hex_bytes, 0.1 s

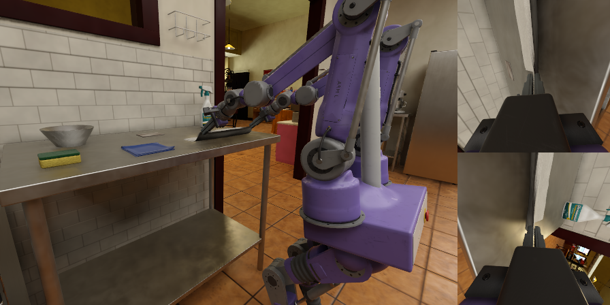R 129 146 1166, -57 59 57, -41 -81 42, 2. L -105 146 937, -56 59 58, 41 81 -42, 2. Camera 1102, 0 25 97, 100 -2 0

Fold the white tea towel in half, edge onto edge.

7FA73D7B47A58077FEF0C8058C47B485D7F97F5EF7
